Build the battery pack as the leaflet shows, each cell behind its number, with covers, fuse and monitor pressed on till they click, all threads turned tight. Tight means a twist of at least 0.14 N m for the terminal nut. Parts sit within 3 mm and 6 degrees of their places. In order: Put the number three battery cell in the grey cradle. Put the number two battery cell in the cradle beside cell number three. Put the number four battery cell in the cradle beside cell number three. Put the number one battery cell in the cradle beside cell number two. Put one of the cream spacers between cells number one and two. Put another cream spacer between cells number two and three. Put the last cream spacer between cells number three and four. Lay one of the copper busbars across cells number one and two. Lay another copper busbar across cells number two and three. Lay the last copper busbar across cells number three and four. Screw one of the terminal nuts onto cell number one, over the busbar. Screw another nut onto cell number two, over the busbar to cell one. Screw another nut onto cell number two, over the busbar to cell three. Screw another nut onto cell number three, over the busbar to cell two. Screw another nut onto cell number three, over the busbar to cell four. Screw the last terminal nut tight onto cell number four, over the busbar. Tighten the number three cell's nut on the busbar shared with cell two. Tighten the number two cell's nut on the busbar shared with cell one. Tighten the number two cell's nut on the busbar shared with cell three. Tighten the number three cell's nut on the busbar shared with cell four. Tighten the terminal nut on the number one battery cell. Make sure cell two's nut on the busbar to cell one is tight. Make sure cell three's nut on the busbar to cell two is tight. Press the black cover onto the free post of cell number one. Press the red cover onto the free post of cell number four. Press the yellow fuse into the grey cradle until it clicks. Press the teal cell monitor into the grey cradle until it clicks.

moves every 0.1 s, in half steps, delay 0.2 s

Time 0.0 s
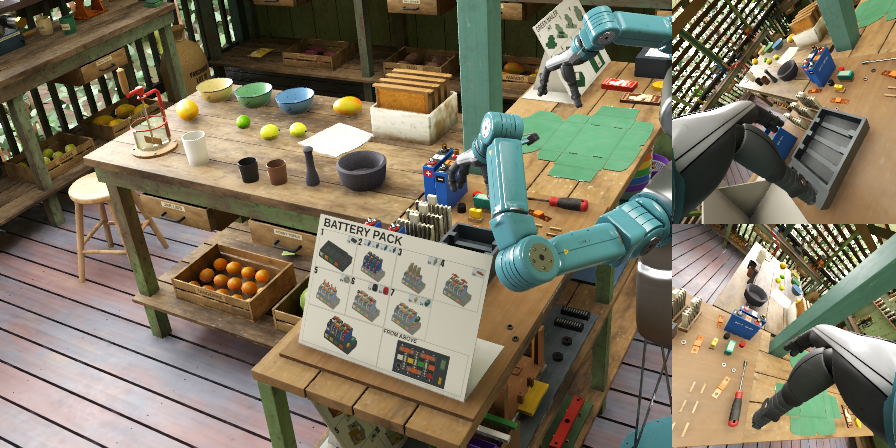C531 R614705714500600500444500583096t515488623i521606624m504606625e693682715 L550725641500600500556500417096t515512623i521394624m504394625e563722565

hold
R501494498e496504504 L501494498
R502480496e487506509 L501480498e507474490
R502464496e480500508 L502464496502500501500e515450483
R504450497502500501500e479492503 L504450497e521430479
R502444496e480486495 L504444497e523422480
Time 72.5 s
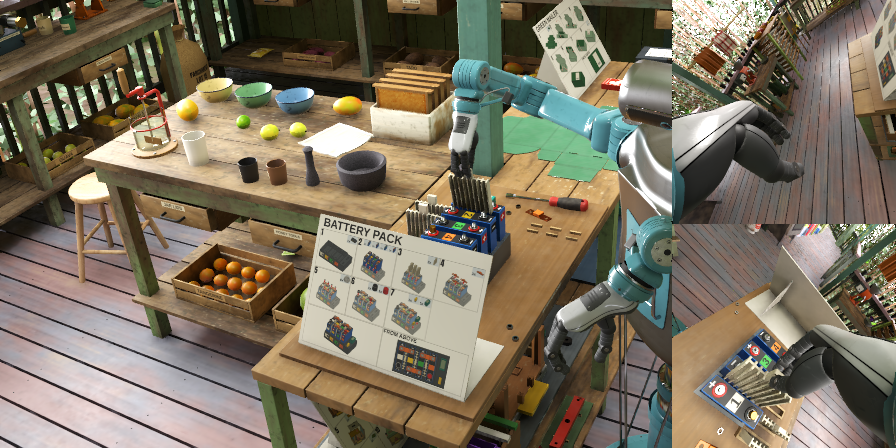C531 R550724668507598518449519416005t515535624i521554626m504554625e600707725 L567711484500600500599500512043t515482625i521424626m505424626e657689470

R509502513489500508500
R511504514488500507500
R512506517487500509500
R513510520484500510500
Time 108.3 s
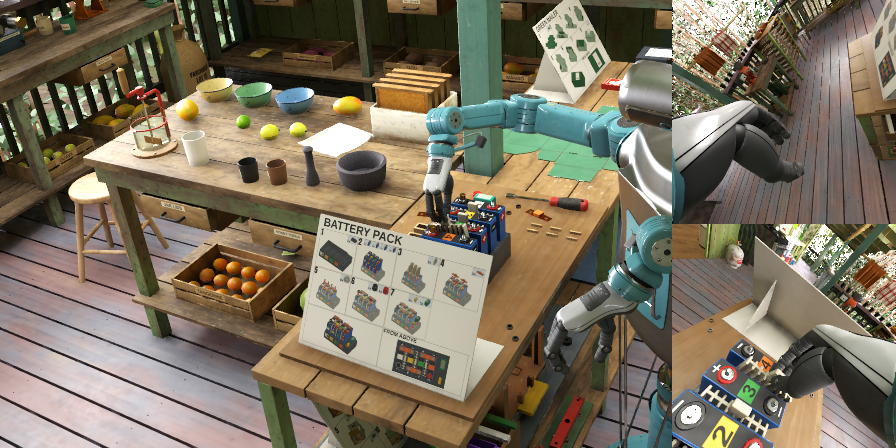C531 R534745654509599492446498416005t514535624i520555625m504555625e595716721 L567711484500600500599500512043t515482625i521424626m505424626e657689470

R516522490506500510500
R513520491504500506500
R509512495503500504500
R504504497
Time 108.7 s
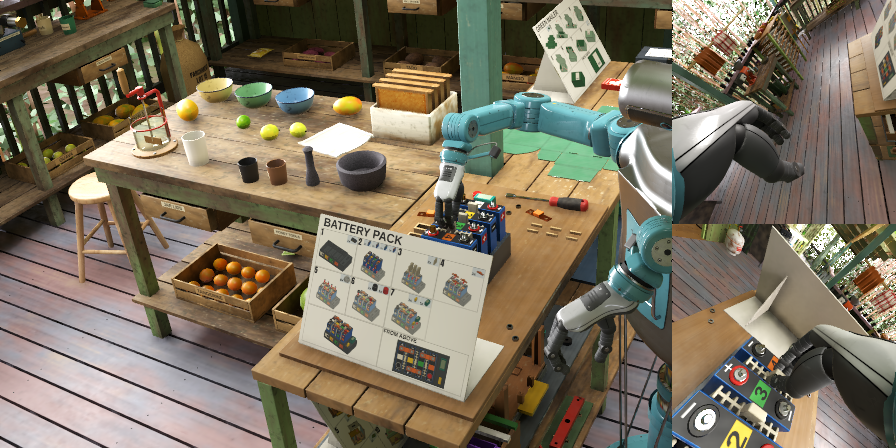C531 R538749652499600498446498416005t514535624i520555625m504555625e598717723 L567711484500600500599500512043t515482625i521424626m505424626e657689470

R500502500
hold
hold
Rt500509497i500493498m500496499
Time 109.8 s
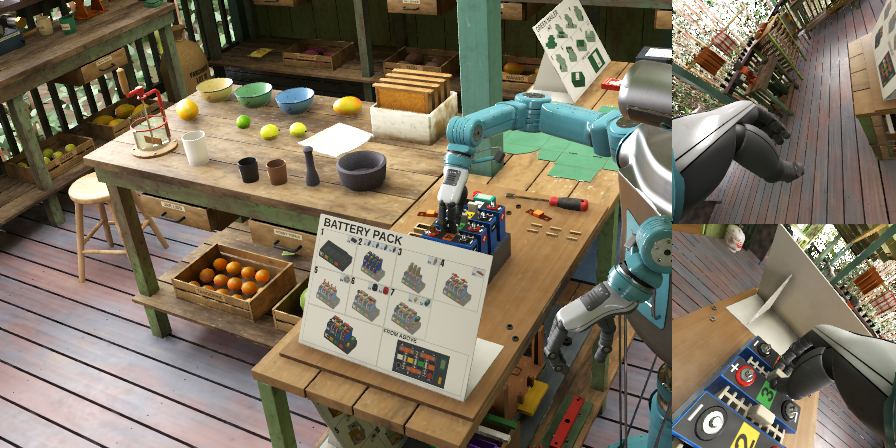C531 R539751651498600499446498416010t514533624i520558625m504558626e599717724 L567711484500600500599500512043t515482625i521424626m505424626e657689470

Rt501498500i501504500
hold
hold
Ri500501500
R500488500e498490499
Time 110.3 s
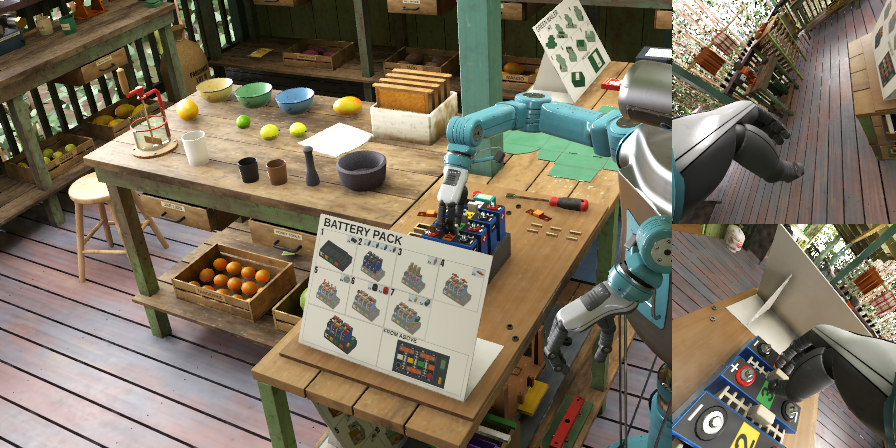C531 R539751651498600499446498416020t515529624i521564625m504564626e599717724 L567711484500600500599500512043t515482625i521424626m505424626e657689470

R500468500e496484498
R490452511500512500500e498480499
R474450530500534500500
R460462549500554500500
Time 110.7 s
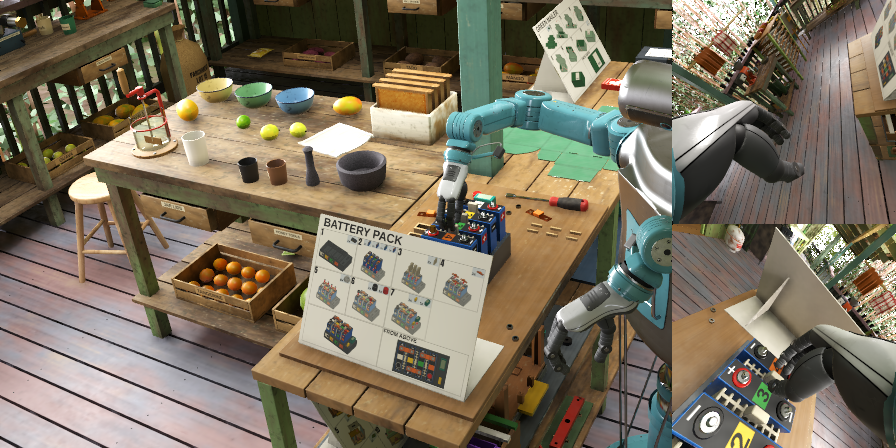C531 R538746651498600499446498416020t515529624i521564625m504564626e599715724 L567711484500600500599500512043t515482625i521424626m505424626e657689470

R453482559500564500500
R453496564500568500500
R455502565500568500500
R459504565500568500500
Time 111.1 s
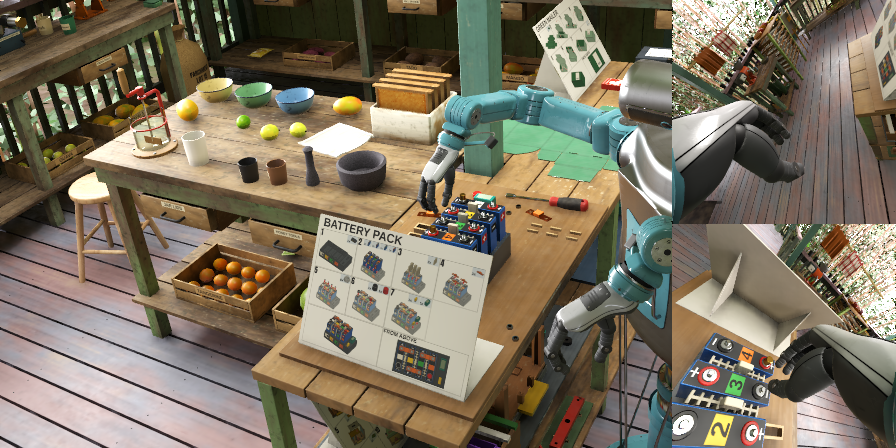C531 R530740661498600500418498442020t515529624i521564625m504564626e600712724 L567711484500600500599500512043t515482625i521424626m505424626e657689470

R464508565503568499500
R468512565503568499500
R472516564502568501500
R480520564500568500500e495498497
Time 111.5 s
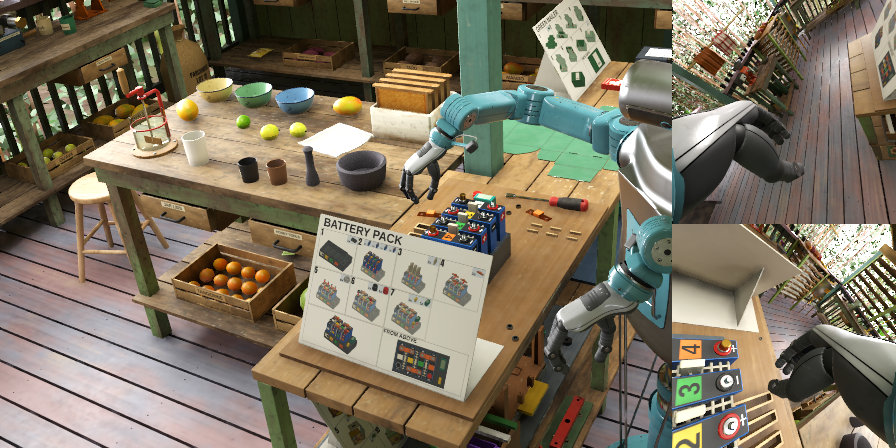C531 R522741675499600501401499488020t515529624i521564625m504564626e600712724 L567711484500600500599500512043t515482625i521424626m505424626e657689470

R485522566500568500500
R489522566500568500500
R494526566502570501500
R498530566502568501500
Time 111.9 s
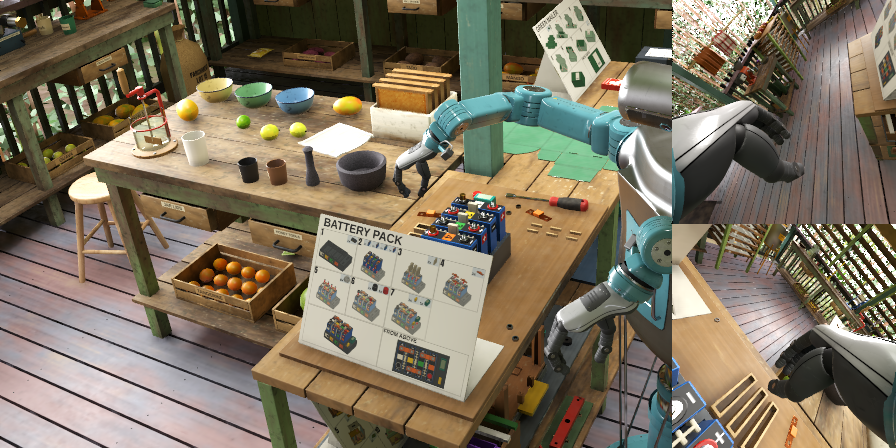C531 R518745689500600501407499536020t515529624i521564625m504564626e598712723 L567711484500600500599500512043t515482625i521424626m505424626e657690470

R502532568501568498500
R508534569501568498500
R513536569500568500500
R517540569500568500500e496506496
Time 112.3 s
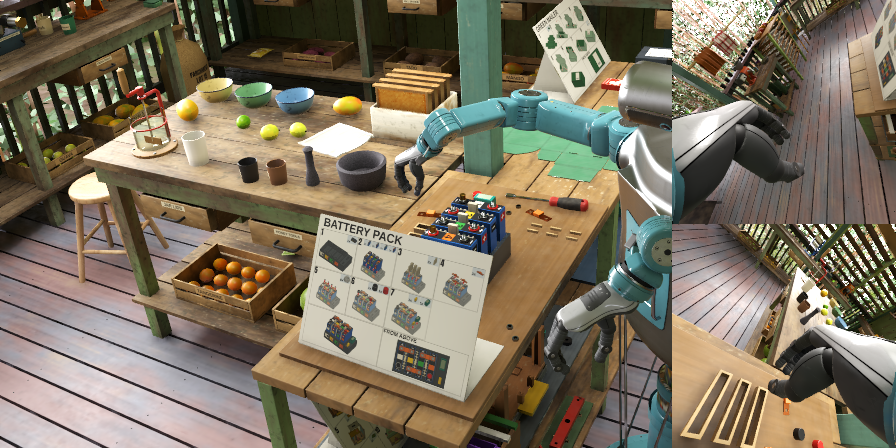C531 R518751703501600501435500576020t515529624i521564625m504564626e596714722 L567711484500600500599500512043t515482625i521424626m505424626e657690470

R522542569500568500500
R527546571502568501500
R532550571502568501500
R534554571500568500500
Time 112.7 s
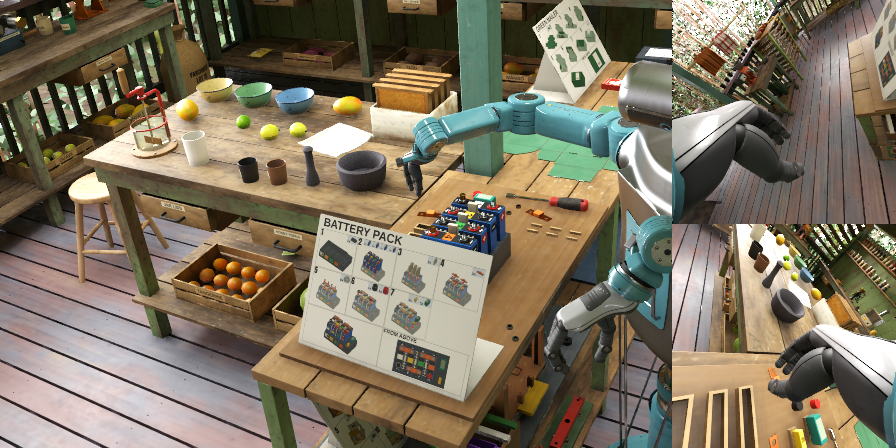C531 R522760717501600500479500598020t515529624i521564625m504564626e594716721 L567711484500600500599500512043t515482625i521424626m505424626e657690470

R534560566500564500500
R529560554502552501500
R519556534502532501500
R510540516500516500500
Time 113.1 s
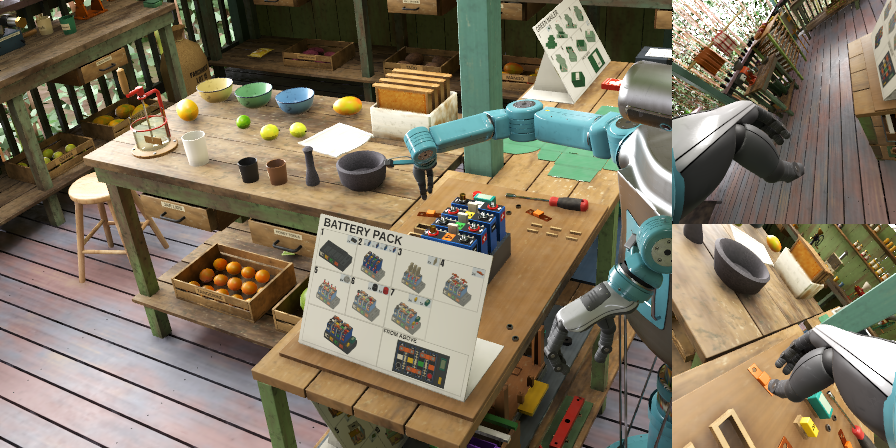C531 R529771731501600500526500597020t515529624i521564625m504564626e594720720 L567711484500600500599500512043t515482625i521424626m505424626e657690470

R504520504
hold
hold
hold
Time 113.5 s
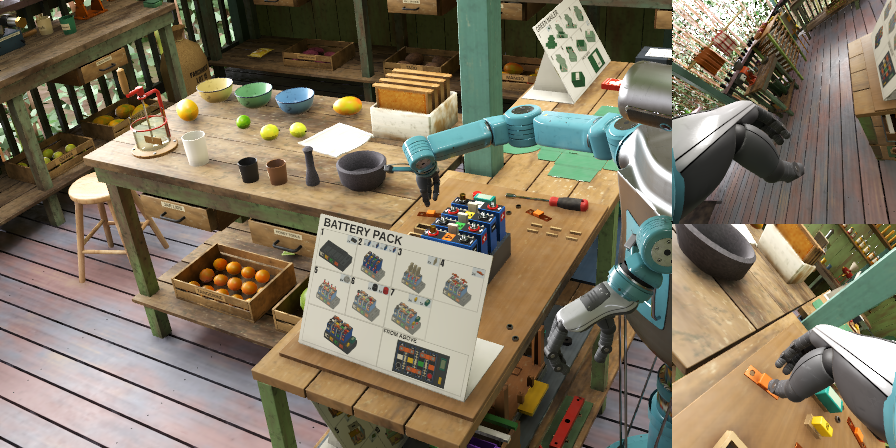C531 R531778735501600500536500593020t515529624i521564625m504564626e593724719 L567711484500600500599500512043t515482625i521424626m505424626e657690470

R499512502t500494500i500506500m501506499
R498526504t500493500i500507500m501508499
R499534502502500501500i500506500m500506500
R501534503
R502530501
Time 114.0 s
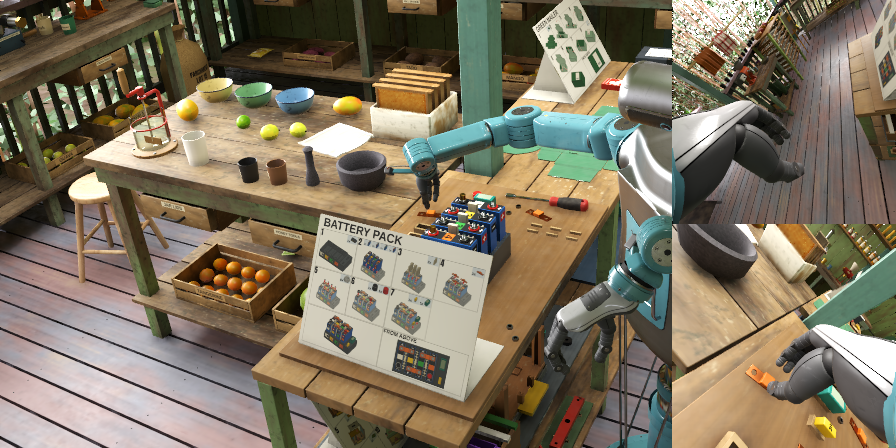C531 R530781735501600500536500593029t515525624i521569625m504569625e593725719 L567711484500600500599500512043t515482625i521424626m505424626e657690470

R502526501
R500516500
hold
hold
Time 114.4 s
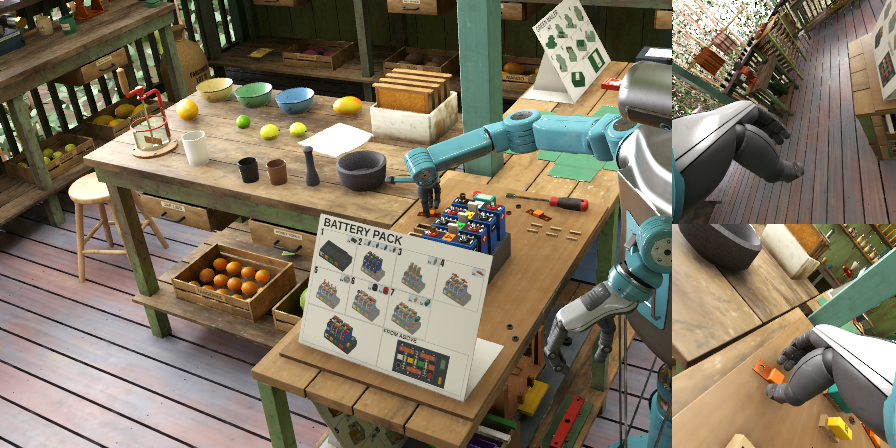C531 R531787735500600501536499593034t515522624i521572625m504572625e593727718 L567711484500600500599500512043t515482625i521424626m505424626e657690470

hold
Rt500505500i500495500m500495500
hold
Ri500495500m500495500
Rt500504500i500495500m500495500
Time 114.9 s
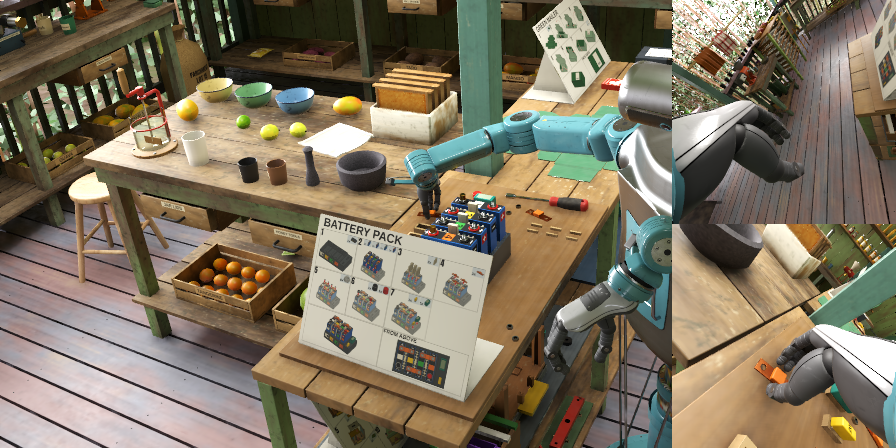C531 R531788735500600501536499593030t515524624i521569625m504569625e593727718 L567711484500600500599500512043t515482625i521424626m505424626e657690470

Ri500495500m500495500
Rt500503500i500495500m500495500
Rt500504500i500494500m500495500
Rt500503499i500498499m500499499
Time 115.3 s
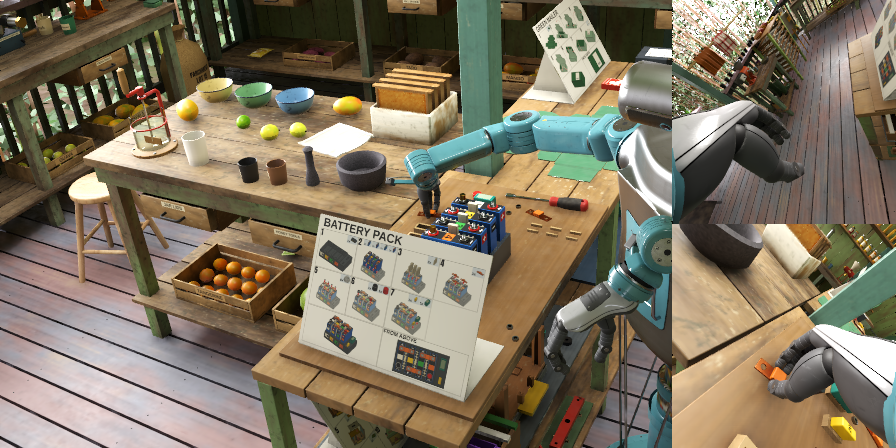C531 R531788735500600501536499593020t515529624i521563626m504563626e593727718 L567711484500600500599500512043t515482625i521424626m505424626e657690470

Rt501510497i500494497m500497498
Rt502518494i499490496m501495497
Rt502519494i499488496
Rm500494497
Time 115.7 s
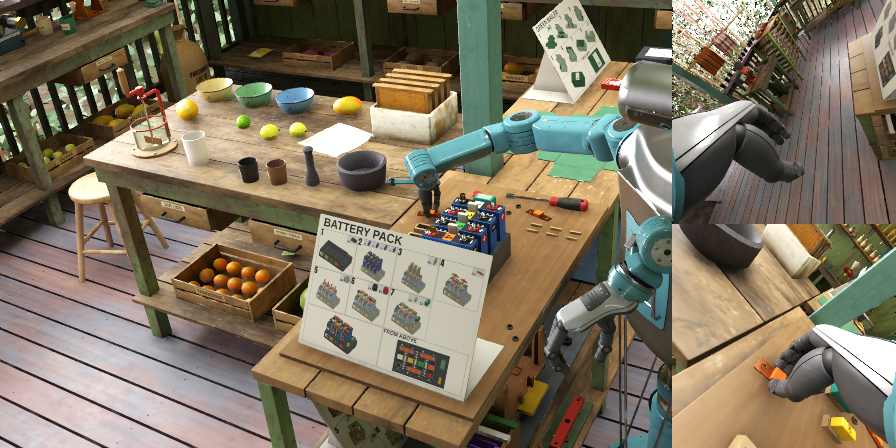C531 R531788735500600501536499593017t515530624i521561625m504562625e593727718 L567711484500600500599500512043t515482625i521424626m505424626e657690470

hold
Rm500494498
Rt501518494
hold
